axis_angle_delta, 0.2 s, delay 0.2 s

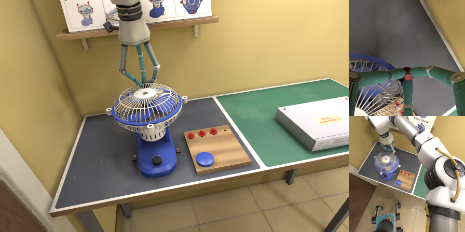R 716 -185 188, 17 -9 -98, -2 -100 9, 7, tips 0 -8 198, 9 6 199, -8 7 198. Base. Camera 182 62 454, 69 -45 -57, -59 -80 -8

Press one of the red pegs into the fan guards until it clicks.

position: 0.1 -0.3 0.0; rotation: -1.00 -0.07 0.04 0.3; gripper: 0.6; thumb: 0.0 1.4 -0.5; index: -1.8 -1.1 -0.8; middle: 1.8 -1.2 -0.7
base: 0.0 0.0 0.0
